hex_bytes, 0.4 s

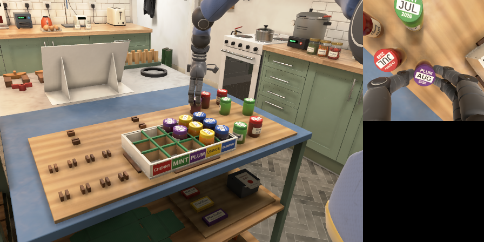R 86 445 1167, 0 100 0, -20 0 -98, 40, tips 0 -31 176, 15 31 178, -15 31 178. Base. Camera 525, 2 43 90, 100 -5 0

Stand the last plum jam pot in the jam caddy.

7FA813672800800800D5C8008008008007EC7FB800800800800800800
